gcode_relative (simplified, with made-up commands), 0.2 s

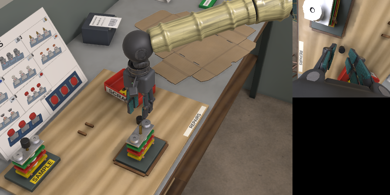R 752 -26 879, -1 0 -100, 95 32 -1, 38. Camera 46 577 1774, 55 -49 -68, -67 -74 -1

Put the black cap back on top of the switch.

G91 G1 X1.6 Y-0.9 Z-14.5
